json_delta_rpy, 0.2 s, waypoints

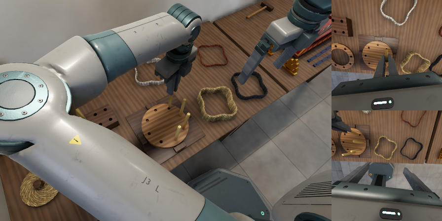R 438 -59 302, 0 0 -100, 0 -100 0, 128. L 563 158 171, 0 0 -100, 34 -94 0, 11. Base. Camera 267 362 701, 39 -24 -89, -45 -89 5

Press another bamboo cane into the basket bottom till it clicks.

{"right": {"position": {"x": 0.1, "y": 0.2, "z": 0.0}}, "left": {"position": {"x": 0.0, "y": 0.8, "z": 0.0}, "rotation": {"roll": -0.1, "pitch": -0.1, "yaw": 0.0}, "grip": 0.00}}
